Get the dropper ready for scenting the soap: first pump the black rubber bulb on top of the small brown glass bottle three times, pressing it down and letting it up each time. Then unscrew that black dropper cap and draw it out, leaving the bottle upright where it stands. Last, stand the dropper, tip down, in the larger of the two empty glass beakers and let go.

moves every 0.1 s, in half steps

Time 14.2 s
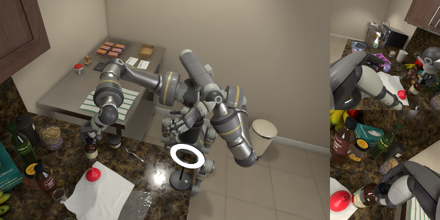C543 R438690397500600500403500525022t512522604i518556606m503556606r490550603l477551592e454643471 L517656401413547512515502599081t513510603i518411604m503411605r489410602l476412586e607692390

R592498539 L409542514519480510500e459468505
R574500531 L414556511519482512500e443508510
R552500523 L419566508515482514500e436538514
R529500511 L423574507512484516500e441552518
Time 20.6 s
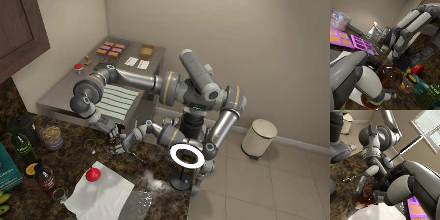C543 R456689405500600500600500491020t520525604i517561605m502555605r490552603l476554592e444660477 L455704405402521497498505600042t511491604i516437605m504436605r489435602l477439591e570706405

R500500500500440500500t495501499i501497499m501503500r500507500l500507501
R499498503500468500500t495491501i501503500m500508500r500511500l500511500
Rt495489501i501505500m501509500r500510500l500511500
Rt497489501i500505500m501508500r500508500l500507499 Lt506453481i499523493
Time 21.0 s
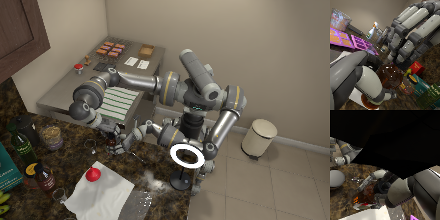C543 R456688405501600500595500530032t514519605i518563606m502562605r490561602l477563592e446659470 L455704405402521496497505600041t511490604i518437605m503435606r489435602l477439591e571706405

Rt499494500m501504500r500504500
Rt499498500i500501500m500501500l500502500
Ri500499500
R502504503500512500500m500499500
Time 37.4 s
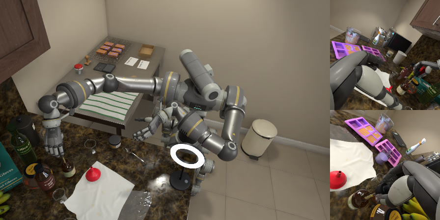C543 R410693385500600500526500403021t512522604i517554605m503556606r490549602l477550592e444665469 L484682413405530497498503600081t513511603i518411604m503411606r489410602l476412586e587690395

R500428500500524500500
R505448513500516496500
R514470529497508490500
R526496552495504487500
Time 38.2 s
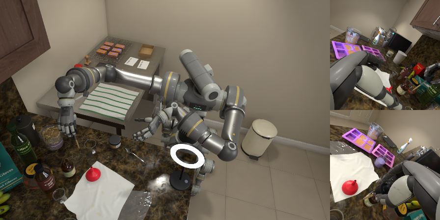C543 R420685405509599490512489401021t512522604i518554605m503556606r490549602l477550592e437674499 L484683413405530497498503600081t513511603i518411604m503411606r489410602l476412586e587691395

R546514564483496526500t503528489m501489495
R545512555490498531500
R545516550496502530500t503527490i499484494
R538522542503504521500
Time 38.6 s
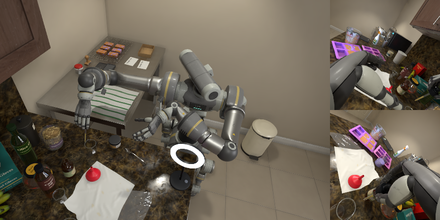C543 R428688416490598481516482403020t512523604i517554605m503556605r490549602l477550592e438691514 L484683413405530497498503600081t513511603i518411604m503411606r489410602l476412586e587691395

R530526531507506512500
R516518516
Re501496506
R500500500502500499500t502523492i500486495m501490496
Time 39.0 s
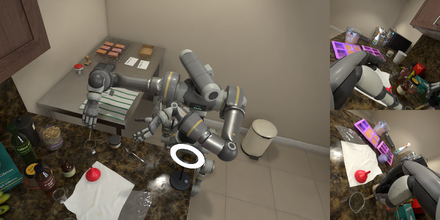C543 R433692422481597484514486402020t512522604i517554605m503556605r490549602l477550592e439695517 L484683413405530497498503600081t513511603i518411604m503411606r489410602l476412586e587690395

Rt501518494i500489496m501491497
R500506500
R501532502498500504500
R503558505493500508500
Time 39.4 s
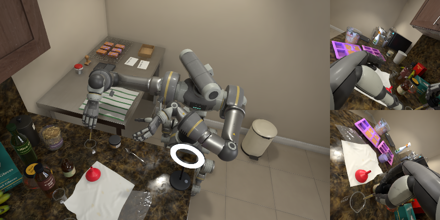C543 R433695422480597484514486402021t512522604i517554605m504556605r490549602l477550592e440696518 L484683413405530497498503600081t513511603i518411604m503411606r489410602l476412586e588690395

R503574505491500512500
R505580504489500513500
R505574504487500514500
R505562504489500513500e524540534
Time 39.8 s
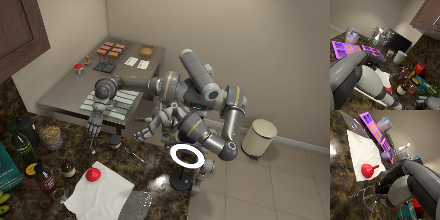C543 R434711423471593476516480403021t512522604i517554605m504556605r490549602l477550592e444709526 L484683413405530497498503600081t513511603i518411604m503411606r489410602l476412586e587690395

R504544502492500509500
R501528502494500506500
R500514500
hold
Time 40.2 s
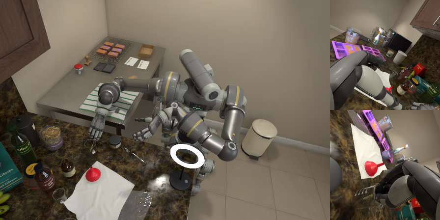C543 R434718424467590472517476404021t512522604i517554605m504556605r490549602l477550592e447713530 L484683413405530497498503600081t513511603i518411604m503411606r489410602l476412586e587690395

hold
hold
R500500500t501510498i500494499m500495499
Rt500499500i500499500m500499500
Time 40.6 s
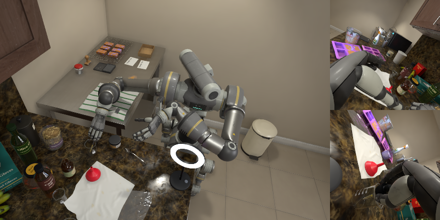C543 R434718423467590472517476404021t512522604i517555605m503556606r490549602l477550592e447713530 L484683413405530497498503600081t513511603i518411604m503411606r489410602l476412586e587690395

Ri500501500m500501500r500501500l500501500
hold
Rt500501500i500501500m500501500r500502500l500502500
Rt500499500i500501500m500501500r500502500l500502500
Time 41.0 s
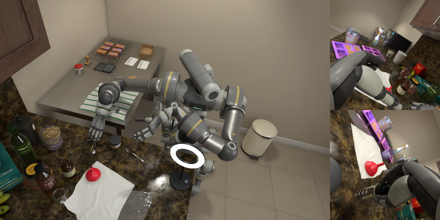C543 R434718423467590472517476404025t512520604i518556605m503558606r490550602l477552592e447713530 L484683413405530497498503600081t513511603i518411604m503411606r489410602l476412586e587691395

Rt500496500i500505500m500505500r500506500l500506500
Rt500495500i500506500r500509500l500508500
Rt500497500m500504499r500510500l500511500
Rr500507500
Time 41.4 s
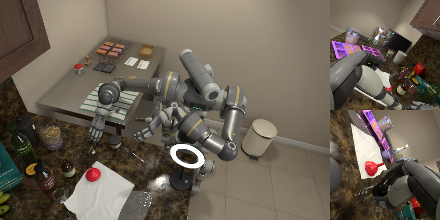C543 R434718423467590472517476404033t512516604i518561605m503562606r489558602l477558592e447713530 L484683413405530497498503600081t513511603i518411604m503411606r489410602l476412586e587691395

hold
hold
R505488504t501498500i500503500m500503500r500504500l500503500
R513464511t501494500i500506500m500506500r500507500l500506500
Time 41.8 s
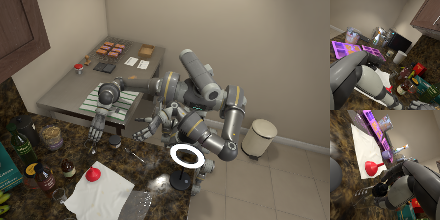C543 R434718424467590472517476404035t512515604i518563605m503563605r489563603l477565592e447713530 L484683413405530497498503600081t513511603i518411604m503411606r489410602l476412586e587691395

R518440515t500491500i500509500m500509500r500510500l500509500
R521424516t500490500i500510500m500510500r500510500l501508499
R514424513
R507438505t500496500l500503499
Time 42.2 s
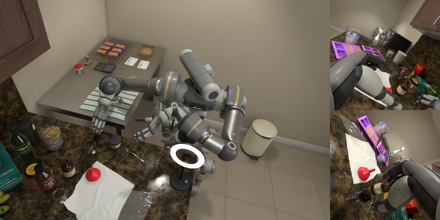C543 R438702427467590471517476404057t513505604i518574606m503574605r489575603l477574592e445710527 L484683413405530497498503600081t513511603i518411604m503411606r489410602l476412586e587690395

R503460501
R500482500l499504499
hold
hold
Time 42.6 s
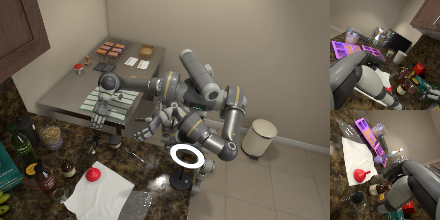C543 R438697427467590472517476404060t512503604i518575606m503575605r489576603l477577591e444707525 L484683413405530497498503600081t513511603i518411604m503411606r489410602l476412586e587691395

hold
R485504478503508494500t500501500i500499500m500499500r500499500l500499500
R469506454506518487500t500503500m500498500
R457506437507526484500m500499500r500497500l500498501
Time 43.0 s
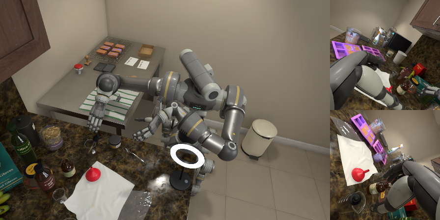C543 R435697422469592476509478403058t512504604i518575606m503575605r489575603l477576591e441702522 L484683413405530497498503600081t513511603i518411604m503411606r489410602l476412586e587690395

R452506433508530482500t500508500i500497500m500498500r500496500l500497501
R451506431507530480500t500502500i500498500m500497500r500498500
R450508430507530480500t500503500i500499500m500499500r500497500l500496500
R450508430507530480500t500507500i500496500m500497500
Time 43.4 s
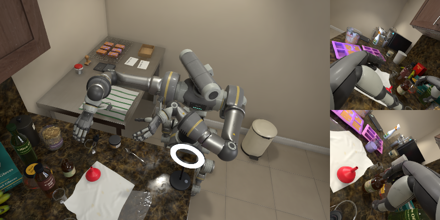C543 R425699408480597488484485402051t512509604i518572605m503572605r489572603l477572592e437686510 L484683413405530497498503600081t513511603i518411604m503411606r489410602l476412586e587690395

R450508430507530480500t500502500i500497500
R452506429507530480500t500499500i500499500m500499500r500497500l500499500e506438418
R453510430507530480500t500504500i500498500m500498500r500497500l500498500e509448412
R454522436506526483500t500501500i500499500m500499500r500499500e511464415
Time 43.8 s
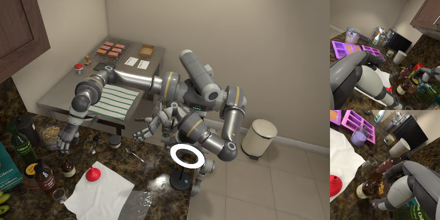C543 R415701392494600498461495408046t512512604i518570606m503570605r489569603l477570592e438672492 L484683413405530497498503600081t513511603i518411604m503411606r489410602l476412586e587691394

R460530447504520486500t501500500i500500499r500499500
R475540468502512492500t500504500i500497500m500498500
R489546485t500501500i500499500m500499500r500498500l500499500
R497544495t500503500i500495500m500496500r500495500l500496500
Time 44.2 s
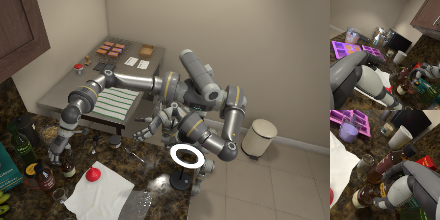C543 R409709384501600500452501412041t513515605i518567605m503569605r490567603l477569592e440669481 L484683413405530497498503600081t513511603i518411604m503411606r489410602l476412586e587691395

R500536500i500495500m500495500
R500522500m500495500
R500508500t500503500i500499500m500499500
Rt500508499i500497500m500499500
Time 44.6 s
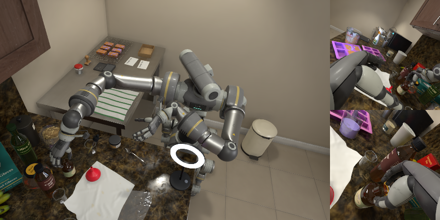C543 R409715384500600500452500412035t513516605i517563605m503564605r490563603l477565592e439671481 L484683413405530497498503600081t513511603i518411604m503411606r489410602l476412586e587691395

Rt500501500i500498500m500497500r500498500l500498500
Rt500503500i500495500m500495500r500495500l500495500
Rt500503500i500495500m500495500r500494500l500495500
Ri500495500m500495500r500494500l500495500
